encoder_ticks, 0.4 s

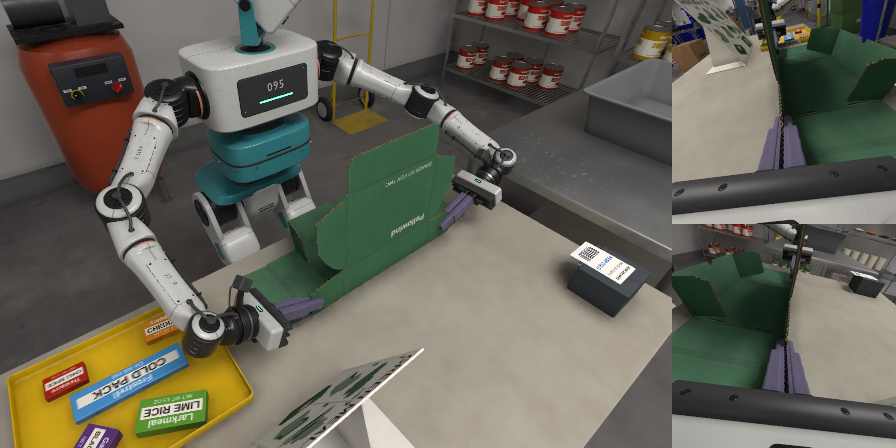R joints 68 44 -86 49 -26 78 -108, 558 -198 44, 1 92 -40, 100 2 6, 2. L joints 66 40 -78 38 -32 87 -110, 564 218 43, -1 -92 -39, -100 4 -6, 2. Torso joints 283. Base. Camera 999 -524 734, -58 49 -65, 64 76 1
2827,2549,1073,2608,1758,2933,816,2,2804,2500,1164,2481,1684,3034,801,2,283,0,0,2048

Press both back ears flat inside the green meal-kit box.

2831,2600,1075,2714,1722,2859,588,0,2803,2563,1156,2609,1666,2953,579,0,282,0,0,2048
